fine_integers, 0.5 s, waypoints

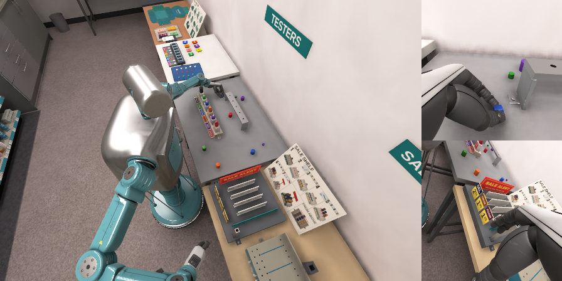R 280 -484 188, 0 0 -100, 51 86 0, 96, tips 15 -12 123, 24 105 124, 4 106 125. L 378 652 14, 45 -54 -71, -77 -64 0, 2, tips 16 -35 125, 16 -60 125, 6 -44 63. Base. Camera 355 -535 1114, -4 56 -83, 100 4 -2
27980,-48426,18773,8220,30321,-21,9600,1509,-1200,12309,2399,10534,12437,421,10632,12533,37803,65226,1381,23918,-11167,9813,171,1579,-3513,12458,1586,-5965,12514,638,-4402,6302,0,0,0

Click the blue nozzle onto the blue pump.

27993,-48402,18796,8238,30319,-1,9600,1500,-1198,12309,2322,10564,12425,414,10632,12533,37835,65237,3560,23918,-11182,9812,0,1498,-3908,12330,1583,-5564,12413,642,-4377,6706,11,-4,-3
